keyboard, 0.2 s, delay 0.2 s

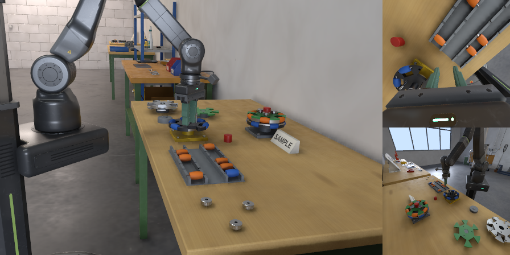R 3 289 1114, 0 100 0, -50 0 -86, 34. Base. Camera 388, 1 27 96, 100 -3 0

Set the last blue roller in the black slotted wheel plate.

> d21 f3 s40 q7
